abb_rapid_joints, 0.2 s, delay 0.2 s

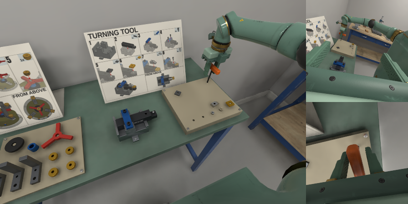R joints 93 55 -99 62 -115 95 -22, 540 -479 60, -1 0 -100, 0 -100 0, 36. L joints 33 56 1 113 -66 86 -65, 394 227 355, 5 -100 -7, -99 -5 12, 110. Torso joints 365. Base. Head -21 50. Camera 129 -28 487, 60 -23 -76, -36 -93 0
T_ROB_R: MoveAbsJ [92.9,55.5,-98.9,62.0,-114.5,95.3,-22.5], vmax, fine, tool0;
T_ROB_R: g_MoveTo 36.2;
T_ROB_L: MoveAbsJ [33.4,56.5,0.9,112.6,-65.5,86.1,-65.2], vmax, fine, tool0;
T_ROB_L: g_MoveTo 110.0;
Set_torso [364.8];
Set_base [0.0,0.0,0.0];
Set_head [-21.3,49.8];

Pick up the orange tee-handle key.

T_ROB_R: MoveAbsJ [93.2,55.5,-99.0,62.2,-114.6,95.6,-22.5], vmax, fine, tool0;
T_ROB_R: g_MoveTo 0.2;
Set_base [0.0,-0.1,0.0];
